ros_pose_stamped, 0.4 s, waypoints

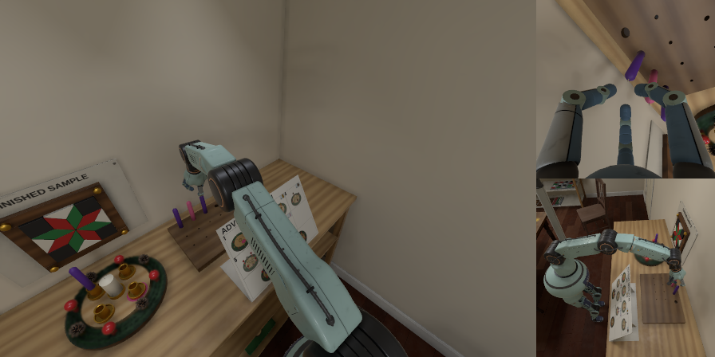R 762 -133 186, 35 -6 -93, -29 94 -17, 31, tips 0 -24 146, 20 12 147, -20 12 147. Base. Camera 30 148 782, 56 -57 -60, -71 -70 0
pose: {position: {x: 0.7624, y: -0.1326, z: 0.1858}, orientation: {x: -0.160, y: 0.970, z: -0.061, w: 0.170}}
gripper: {position: 0.0309}
thumb: {thumb_x: 0.0000, thumb_y: -0.0236, thumb_z: 0.1464}
index: {index_x: 0.0202, index_y: 0.0116, index_z: 0.1467}
middle: {middle_x: -0.0204, middle_y: 0.0115, middle_z: 0.1467}
base: {forward: 0.0000, left: 0.0000, turn_left: 0.000}

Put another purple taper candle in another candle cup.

pose: {position: {x: 0.7626, y: -0.1427, z: 0.1652}, orientation: {x: -0.160, y: 0.970, z: -0.063, w: 0.171}}
gripper: {position: 0.0305}
thumb: {thumb_x: 0.0000, thumb_y: -0.0231, thumb_z: 0.1464}
index: {index_x: 0.0204, index_y: 0.0116, index_z: 0.1468}
middle: {middle_x: -0.0202, middle_y: 0.0115, middle_z: 0.1468}
base: {forward: 0.0000, left: 0.0003, turn_left: 0.000}
